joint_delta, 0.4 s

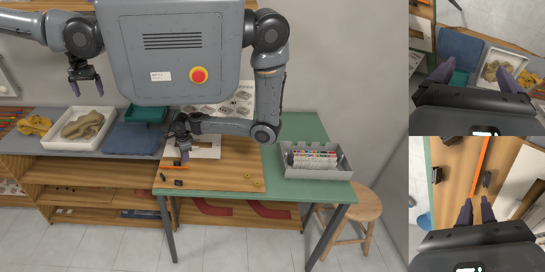R joints -4 12 -62 96 -11 -83 142, 183 31 84, 1 0 -100, 93 36 0, 22. L joints -12 102 -5 128 -69 -1 129, 310 436 378, 0 0 -100, 0 100 0, 94. Torso joints 741. Base. Camera -668 -65 926, 77 0 -64, -2 -100 -3

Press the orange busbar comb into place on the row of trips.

R533369416364746505591500 L500500501500500501500500 B500500500
